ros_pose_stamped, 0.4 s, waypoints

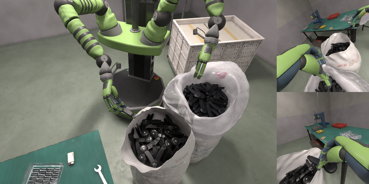R 712 250 845, 10 65 -75, 99 -2 12, 19, tips 15 24 147, 22 55 142, 6 62 144. L 406 544 930, 1 -8 -100, -99 -12 0, 57, tips 15 1 145, 23 -70 144, 6 -70 144. Camera 1173 529 1520, -63 -26 -73, -38 92 0
right_pose: {position: {x: 0.7115, y: 0.2495, z: 0.8452}, orientation: {x: -0.652, y: -0.671, z: -0.288, w: 0.204}}
right_gripper: {position: 0.0191}
right_thumb: {thumb_x: 0.0153, thumb_y: 0.0240, thumb_z: 0.1468}
right_index: {index_x: 0.0222, index_y: 0.0546, index_z: 0.1423}
right_middle: {middle_x: 0.0062, middle_y: 0.0615, middle_z: 0.1440}
left_pose: {position: {x: 0.4063, y: 0.5439, z: 0.9299}, orientation: {x: 0.748, y: -0.662, z: 0.027, w: 0.026}}
left_gripper: {position: 0.0567}
left_thumb: {thumb_x: 0.0152, thumb_y: 0.0014, thumb_z: 0.1451}
left_index: {index_x: 0.0231, index_y: -0.0703, index_z: 0.1439}
left_middle: {middle_x: 0.0059, middle_y: -0.0704, middle_z: 0.1438}

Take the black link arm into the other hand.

right_pose: {position: {x: 0.6142, y: 0.3180, z: 0.8580}, orientation: {x: -0.573, y: -0.740, z: -0.262, w: 0.234}}
right_gripper: {position: 0.0044}
right_thumb: {thumb_x: 0.0148, thumb_y: 0.0299, thumb_z: 0.1470}
right_index: {index_x: 0.0222, index_y: 0.0547, index_z: 0.1422}
right_middle: {middle_x: 0.0061, middle_y: 0.0562, middle_z: 0.1422}
left_pose: {position: {x: 0.4137, y: 0.5230, z: 0.9149}, orientation: {x: 0.784, y: -0.617, z: 0.054, w: 0.050}}
left_gripper: {position: 0.0390}
left_thumb: {thumb_x: 0.0153, thumb_y: -0.0131, thumb_z: 0.1468}
left_index: {index_x: 0.0221, index_y: -0.0635, index_z: 0.1419}
left_middle: {middle_x: 0.0059, middle_y: -0.0656, middle_z: 0.1427}
